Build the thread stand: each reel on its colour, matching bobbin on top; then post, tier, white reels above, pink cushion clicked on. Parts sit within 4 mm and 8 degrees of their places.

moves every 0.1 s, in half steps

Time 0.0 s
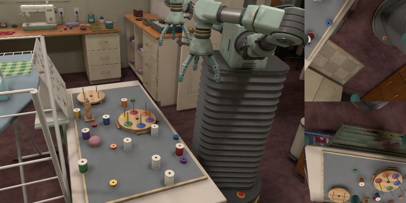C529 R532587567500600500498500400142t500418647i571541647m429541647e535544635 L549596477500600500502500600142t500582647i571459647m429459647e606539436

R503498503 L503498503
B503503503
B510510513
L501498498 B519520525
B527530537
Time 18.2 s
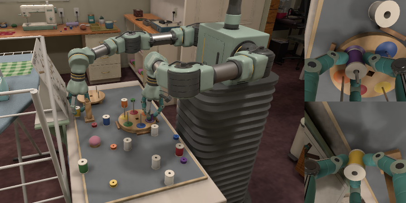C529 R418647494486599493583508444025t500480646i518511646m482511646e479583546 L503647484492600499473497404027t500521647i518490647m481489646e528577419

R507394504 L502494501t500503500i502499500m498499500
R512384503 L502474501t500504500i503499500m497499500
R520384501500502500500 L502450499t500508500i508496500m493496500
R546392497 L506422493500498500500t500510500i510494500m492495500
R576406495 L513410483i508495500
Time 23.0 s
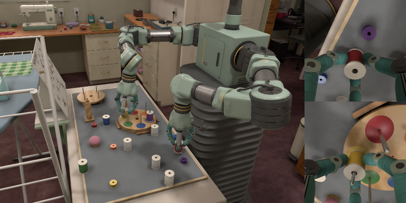C529 R474646489486599494579507440028t500479647i519511646m481511646e475580562 L529647435500600500483500401025t500520646i518489646m482490646e576576384

R501476504t500496500i503502500m497502500 L445444583
R501454504t500491500i507504500m493504500 L436454595500496500500
R497428510t500490500i508505500m492505500 L433460600500496500500
R493414519 L432464602500496500500
R481426549501500496500 L434464603500496500500
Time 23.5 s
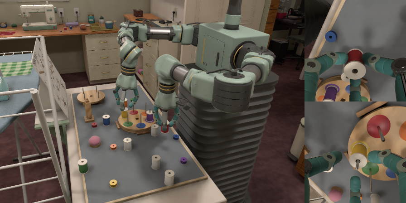C529 R473637490486599494579507440047t500468646i527515646m473516646e476574564 L516638453500600500486500401025t500520646i518489646m482490646e553572395

R468450576502500494500 L434466603500494500500e400480582
R457486601504500491500 L432466602
R452510612504500491500 L432466602500496500500
R451528616504500491500 L430466602499496502500
R452532614504500491500 L433466600501496502500
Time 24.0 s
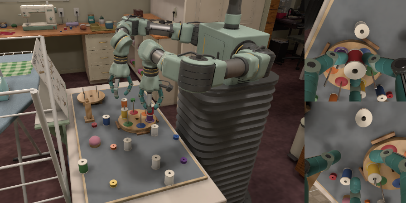C529 R466633507491600496580505440050t500467646i529516646m471517646e476571582 L503631472501600500489500401025t500520646i518489646m482490646e534567413

R450532613504500491500 L433466600501494502500
R451532611504500491500 L435468599
R454534606504500493500 L436474595500496500500
R458536597504500493500 L443486586500496500500
R468534574 L459504562
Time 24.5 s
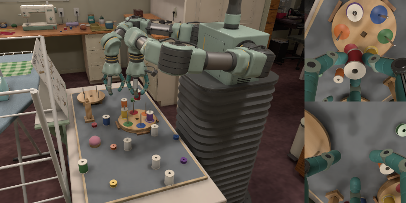C529 R454641533498600499580501440050t500467646i529516646m471517646e479575599 L487625495501600500493500400025t500520646i518489646m482490646e521564434

R481530549503500497500 L476518537
R492520523 L490518514
hold
hold
hold
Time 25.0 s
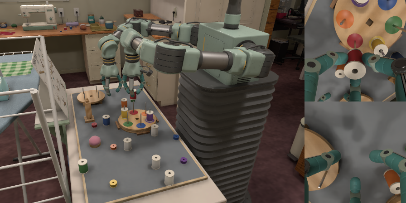C529 R451646539500600500580500440050t500467646i529516646m471517646e480577603 L483628500500600500493500400025t500520646i518489646m482490646e519566440

hold
hold
hold
R503496497 L505498497
R505496495 L506498493
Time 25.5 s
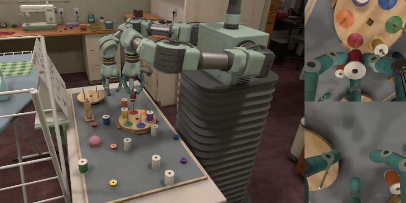C529 R451646539500600500580500440050t500467646i529516646m471517646e480577603 L483628500500600500493500400025t500520646i518489646m482490646e519566440

R505496495
hold
hold
hold
L504502501
L504510501
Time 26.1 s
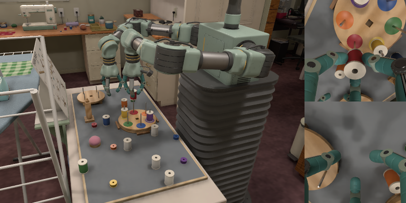C529 R451646539500600500580500440050t500467646i529516646m471517646e480577603 L483628500500600500493500400025t500520646i518489646m482490646e519566439

L504520501t500491497i488509494
L504530501
L502546499
L502560499
L502566499
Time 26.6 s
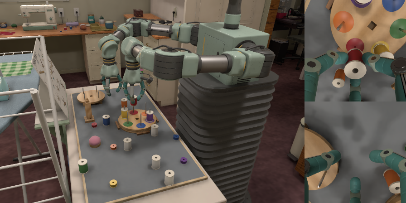C529 R451646539500600500580500440050t500467646i529516646m471517646e480577603 L483638500500600500493500400025t500520647i518490646m482490646e518571439

L504564499
R502496499 L504550499
L504536499
L502518499
hold
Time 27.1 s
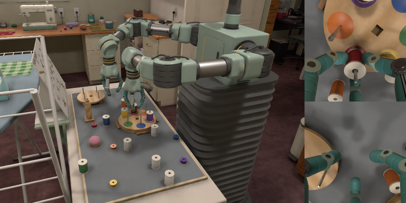C529 R451646539500600500580500440050t500467646i529516646m471517646e480577603 L483647500500600500493500400025t500520647i518490646m482490646e518579439

hold
L502498499t500493497i490506496m508505497
L502496499t500498499i497502499m503502499
Lt500501500i501500500m499500500
L502494499t500502500i502499500m498499500
L504474499t500503500i503499500m497498500
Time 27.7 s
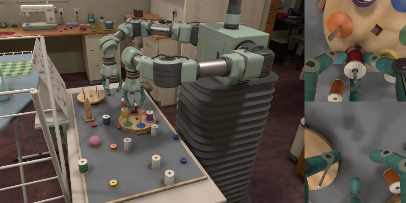C529 R451646539500600500580500440050t500467646i529516646m471517646e480577603 L483646500500600500493500400028t500522647i520489647m481489646e518579439

L503450497t500504500i503498500m497498500
L502424486t500507500i505497500m495497500
R503496497 L500416467500502500500
R504494486 L497432433500504500500i503498500
R503492472500496500500 L495458401t500501500m498499500
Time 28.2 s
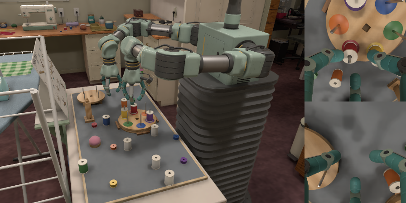C529 R451646539500600500580500440050t500467646i529516646m471517646e480577602 L483633496500600500492500400042t500529647i525486647m476486646e520569436

R505488450500490500500 L492488378500506500500
R505484431500482500500 L491508367
R507480417500478500500 L491520366500506500500
R508478413500474500500 L491522367500506500500
R509478411500474500500 L493522368500506500500
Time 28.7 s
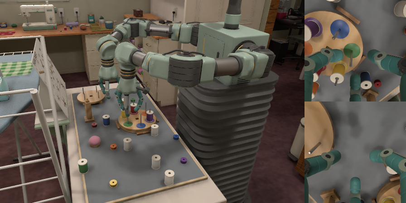C529 R452643525500600500587500450050t500467646i529516646m471517646e477575590 L480634469500600500488500401043t500530647i526486647m475485646e529569418

R507478409500474500500 L493522368500506500500
R507478409500474500500 L491522367499506502500
R507478409499472502500 L490522369
R507478409499472502500 L490522369499506502500
R507478409498472501500 L490522369
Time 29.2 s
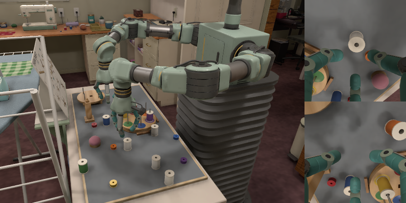C529 R453639505500600500595500468050t500467646i529516646m471517646e475572572 L478640441500600500484500401043t500530647i526486647m475485646e540571406

R507480409498474499500 L490522369498506499500
R507482411498474499500 L490522369498506499500
R505494417500476500500 L490522369498506499500
R505506427500478500500 L490522369500506500500
R506524446500482500500 L491522376
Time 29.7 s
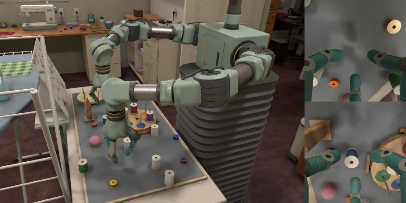C529 R454637486501600500599500487050t500467646i529516646m471517646e477571553 L476645412500600500480501402043t500530647i526486647m475485646e545574401

R505536464499486502500 L490524386499504502500
R502536484 L494528412498504501500
R501528496 L497528441
R502514501 L499518473
R503506503
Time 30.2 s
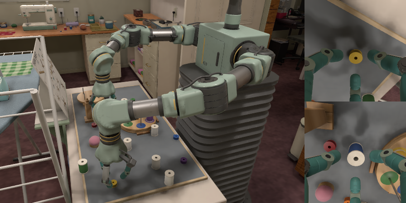C529 R454643481500600500600500493050t500467646i529516646m471517646e479575547 L474651394500600500478500403043t500530647i526486647m475485646e544579401

hold
L503496503
hold
hold
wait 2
R500498506 L502494507
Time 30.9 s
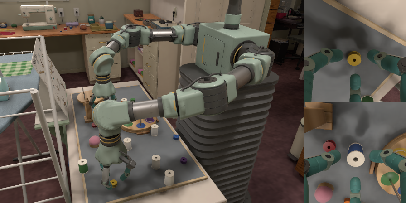C529 R454644481500600500600500493050t500467646i529516646m471517646e479575547 L474652393500600500478500403043t500530647i526486647m475485646e544579401

L502494509
R502498507
R503498505
hold
hold
R501524502t500505500i496498500m504498500 L503516503t500494500i494503500m504502500
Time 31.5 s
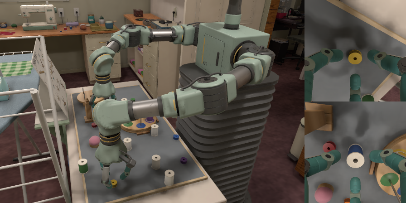C529 R454644482500600500600500493050t500467646i528516646m471517646e478575548 L474651394500600500478500403043t500529647i525486647m475485646e544579401

R503548503t500511500i490495500m509495500 L503532503t500488500i489506500m510506500
R503554503t500511500i490495500 L503534503t500488500i489506500
R501538502t500512500i490494500m509494500 L501522502t500489500i490506500m510506500
Rt500505500i496498500m508495500 L501504502t500494500i495503500m504502500
R501502502t500499500i501500500m503498500 L503498503t500498499i496502498m502501499
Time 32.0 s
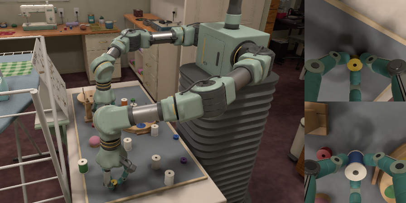C529 R454652482499600500600501493027t500479647i519511647m481511647e478581547 L474656394500600500478500403020t500517648i516491648m483490647e543582402

R501500502t500503498i496497498m503498498 Lt500495497i492504495m507504496
Rt500508497i491494496m507496496 L501498502t500491495i488507493m512507493
Rt500511496i487492494m511494495 Lt500490495i487507493m513507493
Rm510494495
Rt500509496 Lm512506494
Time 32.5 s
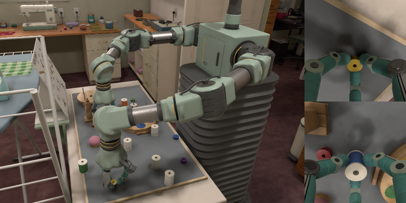C529 R454652482500600500600500493025t500481646i518511646m482511646e479581547 L474656394500600500478500403018t500516646i515491646m484491646e543582402

Lt500492496
hold
Rt500506497i492494496m506496497
R503492505t500506498 L502486509
R503480505 L504468517
R502464507 L503452544500502500500
R503446511498500499500 L503446577500504500500
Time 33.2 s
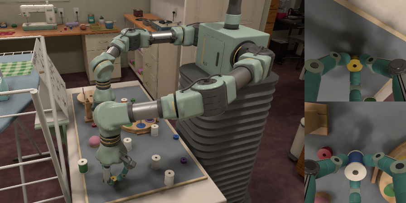C529 R454650482500600500600500493026t500480646i518511646m481510646e478579548 L474653396500600500477500403019t500516646i515492646m484491646e544580401

R502438525 L503450608500506500500
R502438542 L504456627500506500500
R501448560 L502462635500506500500
R502460573 L504468637501506498500
R502470581 L502468637500506500500
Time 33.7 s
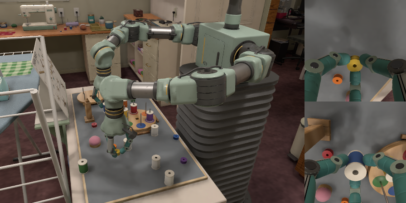C529 R454638490500600499600500493026t500480647i518511646m481510646e476571558 L474644421500600500473500404019t500516646i515492646m484491646e542573403

R502478587 L502468637500506500500
R504482590m507497497 L504468635500506500500
R503484592 L504468635502508499500
R504486590 L504468635502508501500
R502486589 L502468635502508501500
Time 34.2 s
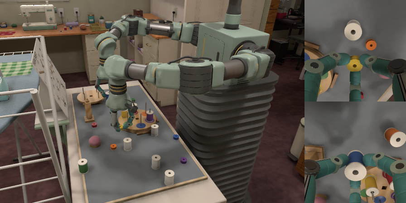C529 R454635507500600499600500493026t500480647i518511646m482511646e476568577 L474638447500600500469500405019t500516646i515491646m484491646e534570413

R502486589 L502470635500506500500
R502486589 L502470635500506500500
R503490583 L503472633500506500500
R503494575i493494496 L504476629500506500500
R503500559 L505488609
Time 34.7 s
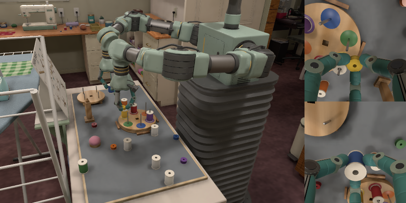C529 R454633527500600499600500493026t500480647i518511646m482511646e478567594 L474632479500600500464499407019t500516646i515491646m484491646e523566429

R502508540 L504504580502504501500
R503510519 L503512544
R503506505 L504510517
L503504503
hold
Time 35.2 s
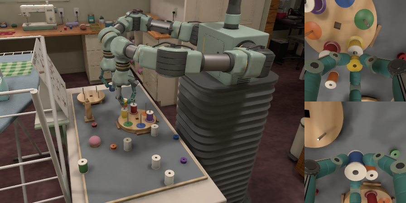C529 R453635532500600499600500493026t500480647i519511646m482511646e479568598 L474633489500600500463500407019t500516646i515492646m484491646e520568436

hold
hold
hold
hold
L503498497i486506493
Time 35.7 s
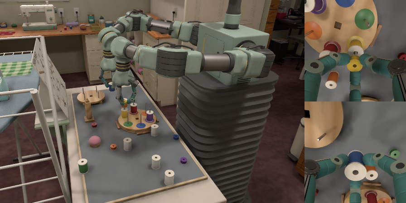C529 R453635533500600499600500493026t500480647i519511646m482511646e479568598 L474634490500600500462500407019t500516646i515491646m484491646e520568436

R503496495 L504498493
hold
hold
Lm513505493
hold
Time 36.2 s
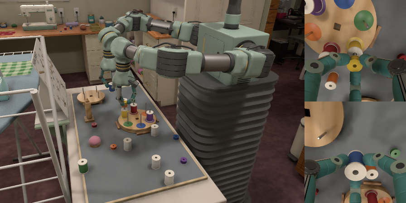C529 R453635532500600499600500493026t500480647i519511646m482511646e479568598 L474634489500600500462500407018t500516646i515491646m484491646e520568435

hold
L502502499
L502506499
L502510499
Rt500507497i492494497m505497498 L502512499
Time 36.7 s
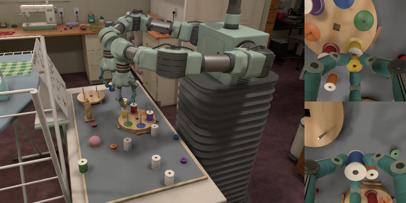C529 R453635532500600499600500493026t500480647i519511646m482511646e479568598 L474635489500600500462500407018t500516646i515491646m484491646e520569435

L502518499
L502524499
L502526499
L502522499
L504514501
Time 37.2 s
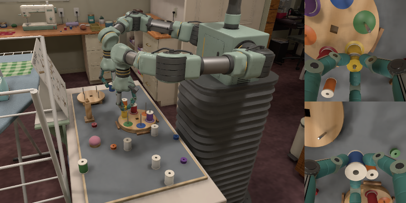C529 R453635532500600499600500493026t500480646i519511646m482511646e479568598 L474640489500600500462500407018t500516646i515491646m484491646e520572435

hold
L504500499
hold
L502500499
hold
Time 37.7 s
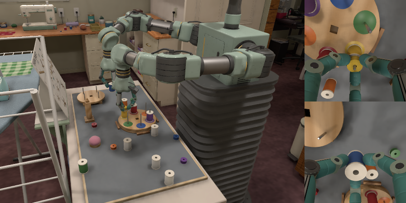C529 R453635532500600499600500493026t500480646i519511646m482511646e479568598 L474640489500600500462500407018t500516646i514491646m484491646e520572435

Lt500496498i493503497m507503497
L504496499t500499500i499500500m501500500
R508496492 Lt500501500i501499500m499499500
R515494481500498500500 Lt500503500i502499500m498499500
R527492461500494500500 L502484499t500504500i503498500m497498500
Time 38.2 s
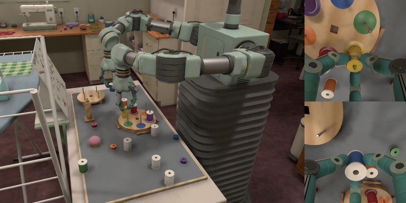C529 R455634531500600499600500493026t500480646i519511646m482511646e479568597 L474640489500600500462500407023t500518646i516490646m482490646e520572435

R539488444500488500500 L503458497t500509500i507496500m493496500
R550486428502484501500 L497436479499498502500t500514500i512493500m488493500
R555484421502480501500 L488428451t500512500m491495500
R558484418500480500500 L476444417497496505500
R557484416500478500500 L465472390498494506500
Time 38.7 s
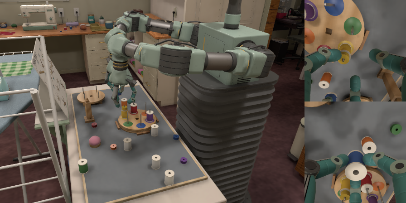C529 R465632515500600500600500506026t500480646i519511646m482511646e477566586 L471629480498600499464499407050t500533646i528483646m471483646e522565432

R557484416500480500500 L459498372498492508500t500501500
R557484414500480500500t501507497i491494496 L457514365497492510500
R557484414500480500500 L457520363496492509500
R559484416498480499500 L458522365496492509500
R558482418498478499500 L458520367496492509500
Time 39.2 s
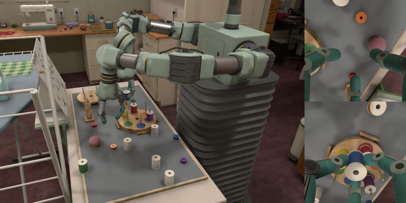C529 R477629497500600500598500521026t500480646i518511646m482511646e476564569 L461633451492600497470495405051t500533646i529483646m471483646e528567421

R558482418498480499500 L458520367497492510500
R556484418500478500500 L458520367497492510500
R556486418500480500500 L458520367497492510500
R554488421500480500500 L459522370496492509500
R552492427500484500500 L459522372496492509500
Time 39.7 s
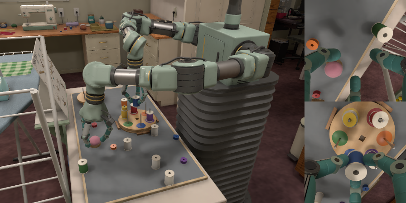C529 R487627481500600500594500534026t500480646i518511646m482511646e479562551 L452637426487599496475492403051t500533646i529483646m471483646e530572417

R542498443500488500500 L466526392496492507500
R529506460 L475528421498496508500
R518508480 L487524455
R508506494 L495514480
L501504496498500501500
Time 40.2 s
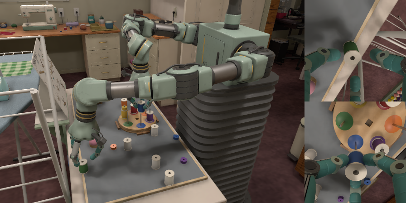C529 R493628472500600501592499539026t500480646i518511646m482511646e482562542 L447643408483598494478490403051t500533646i529483646m471483646e527578420

hold
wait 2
R501498502
hold
R501498504 L504496507
R500498506 L504494509
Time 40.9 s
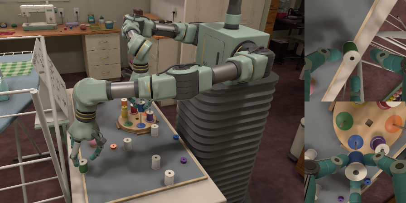C529 R493628472500600500592500539026t500480646i518511646m482511646e482563542 L446643409483598493478490403051t500533646i529483646m471483646e527578420

hold
L504494507
hold
hold
hold
R501504504 L505528503t500496500i497502500m503502500
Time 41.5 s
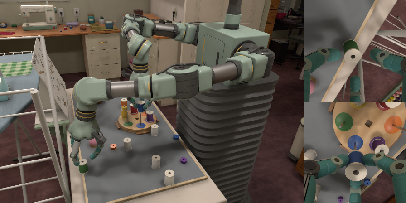C529 R493628473500600500592500539026t500480646i518511646m482511646e482563542 L446643409483598493478490403051t500533646i529483646m471483646e527578420

R499510504 L505554503t500488500i490506500m510506500
R499522504 L505562503501500498500i490506500
R499530502 L503544503t500488500i490506500m510506500
R501546502 L505518503t500498499i498502499m502501499
R503558503 L505500503t500496498i494504497m506503497
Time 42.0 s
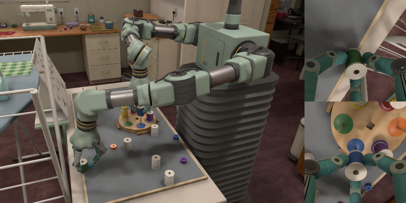C529 R493635473500600500592499539026t500480646i518511646m482511646e481566542 L446652409483598494478490403028t500521646i519489646m480489646e526584422

R503566503 Lt500493496i490506495m510506495
R501564502 Lt500490496i489506495m512507495
R501552502 L505496503
R501536502
R501518502 Lt500492497
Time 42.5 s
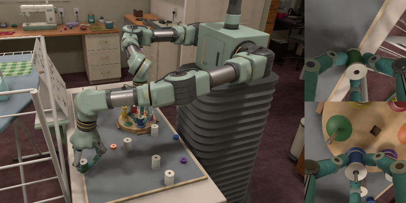C529 R493646473500600500592499539026t500480646i518511646m482511646e481575541 L446652409484598494478490403026t500520646i518490645m481489646e526584422

hold
Rt501507497i490493495
Rt501508497i489492494m507496497
Ri488491494m509496497
Rt501509496i488491494m509495496
Rt500505498i494495497m505498498 L507488506
R501498504t500499500i500500501m499500500 L508474510
